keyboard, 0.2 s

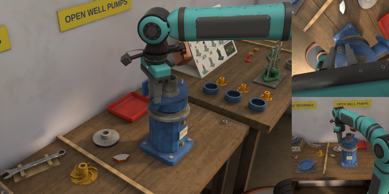R 23 483 783, -1 100 1, -39 -1 92, 26. Camera 1480, 0 53 85, 100 1 0

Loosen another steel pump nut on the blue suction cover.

> x26
